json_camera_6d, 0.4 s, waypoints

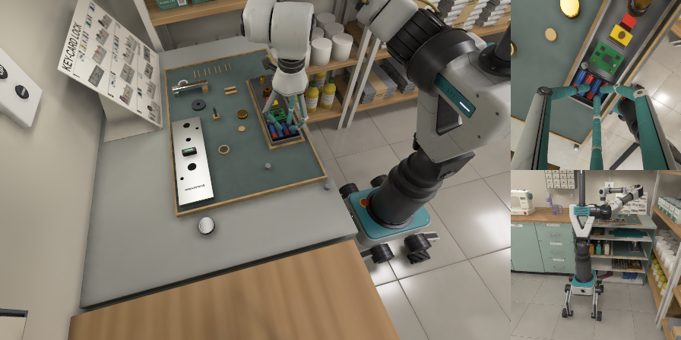R 93 -130 740, 6 52 85, 97 -23 7, 20, tips 0 -21 199, 12 9 198, -10 9 198. Base. Camera 1466, -7 -53 -84
{"arm": {"position": [0.093, -0.130, 0.740], "rotation": [-0.235, -0.823, 0.517, 0.970, -0.234, 0.069], "gripper": 0.020, "thumb": [0.000, -0.021, 0.199], "index": [0.012, 0.009, 0.198], "middle": [-0.010, 0.009, 0.198]}, "base": [0.000, 0.000, 0.000]}

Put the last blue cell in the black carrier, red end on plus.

{"arm": {"position": [0.092, -0.139, 0.727], "rotation": [-0.235, -0.824, 0.516, 0.970, -0.234, 0.068], "gripper": 0.024, "thumb": [0.000, -0.022, 0.199], "index": [0.015, 0.010, 0.199], "middle": [-0.015, 0.011, 0.199]}, "base": [0.000, 0.000, 0.000]}
